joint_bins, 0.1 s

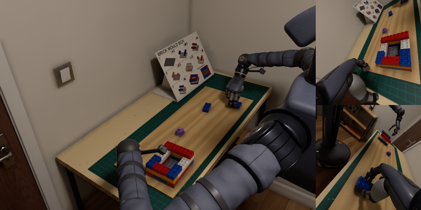R joints 63 63 -80 61 124 -79 -108, 488 -440 43, 0 0 -100, -10 100 0, 29, tips 15 23 125, 24 67 126, 7 67 125, -10 40 67, -21 39 59. L joints 37 71 -50 114 74 -49 -3, 481 279 106, 0 0 -100, -77 64 0, 76, tips 15 -1 124, 24 -92 126, 6 -92 125, -10 -40 66, -22 -39 60. Torso joints 765. Camera -77 727 852, 58 -60 -55, -73 -68 -4

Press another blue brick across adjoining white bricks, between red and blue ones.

130 134 131 145 126 135 146 33 130 138 125 127 123 126 127 124 126 128 128 126 128 129 126 128 127 128 127 127 128 128 201 128 128 128 128 128 128 128 128 128 128 128 128 128 128 128 130
